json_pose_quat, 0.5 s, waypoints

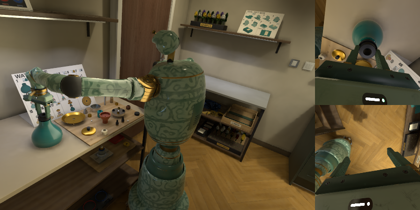R 192 -568 175, 0 0 -100, 0 -100 0, 110. L 522 511 171, 0 0 -100, 97 26 0, 47. Base. Camera -384 918 716, 44 -78 -44, -83 -54 13
{"right": {"position": [0.192, -0.568, 0.175], "rotation": [0.000, 1.000, 0.000, 0.000], "gripper": 0.110}, "left": {"position": [0.522, 0.511, 0.171], "rotation": [0.000, -0.610, -0.792, 0.002], "gripper": 0.047}, "base": [0.000, 0.000, 0.000]}

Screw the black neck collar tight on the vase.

{"right": {"position": [0.191, -0.568, 0.175]}, "left": {"position": [0.522, 0.511, 0.170], "rotation": [-0.001, -0.869, -0.495, -0.002], "gripper": 0.037}}
